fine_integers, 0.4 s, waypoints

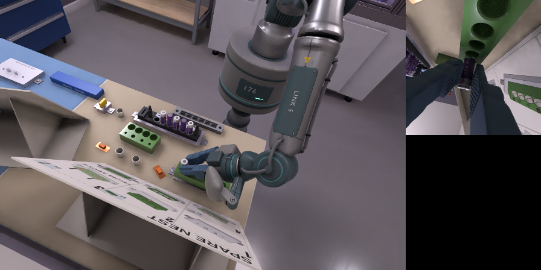R 661 -157 69, -8 -76 -64, 99 -10 0, 16. Base. Camera 950 -111 605, -61 -5 -79, -26 95 14
66112,-15697,6887,18031,16237,-8371,1615,0,0,0

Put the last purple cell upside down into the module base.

66138,-15230,11120,18537,16714,-7780,1037,17,2,-1
